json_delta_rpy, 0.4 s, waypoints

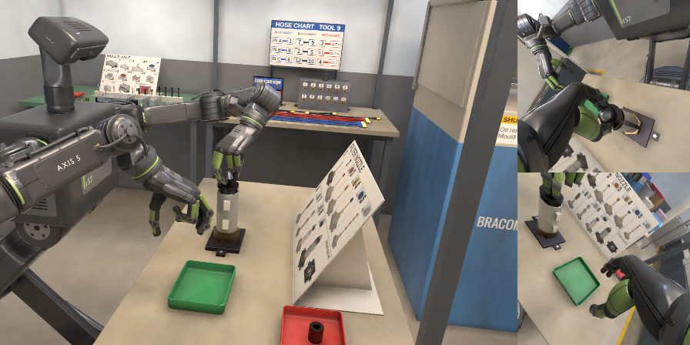R 377 -230 176, 0 0 -100, 92 39 0, 69, tips 15 5 124, 24 89 126, 6 88 125, -10 41 66, -21 39 60. L 432 40 188, 1 -1 -100, 62 78 0, 28, tips 14 -25 124, 24 -68 125, 6 -68 125, -10 -43 56, -22 -42 51. Base. Camera 581 -942 572, -7 94 -35, 99 10 6

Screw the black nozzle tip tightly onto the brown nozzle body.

{"right": {"position": {"x": -0.5, "y": -0.6, "z": -0.3}, "rotation": {"roll": 0.1, "pitch": 0.0, "yaw": 0.0}, "thumb": {"thumb_x": -0.3, "thumb_y": -0.2, "thumb_z": 0.0}, "index": {"index_x": 0.0, "index_y": -0.2, "index_z": 0.0}, "middle": {"middle_x": 0.0, "middle_y": -0.2, "middle_z": 0.0}, "ring": {"ring_x": -0.1, "ring_y": -0.4, "ring_z": -0.4}, "little": {"little_x": 0.2, "little_y": -0.4, "little_z": 0.0}}, "left": {"position": {"x": -2.5, "y": -1.2, "z": 10.2}, "rotation": {"roll": 0.3, "pitch": 0.5, "yaw": -11.8}, "grip": 0.14, "thumb": {"thumb_x": 5.1, "thumb_y": -38.1, "thumb_z": -16.1}, "index": {"index_x": -2.9, "index_y": 21.6, "index_z": -7.8}, "middle": {"middle_x": -0.4, "middle_y": 17.5, "middle_z": -7.1}, "ring": {"ring_x": -0.1, "ring_y": -0.3, "ring_z": -0.3}, "little": {"little_x": 0.8, "little_y": 0.8, "little_z": -0.1}}}
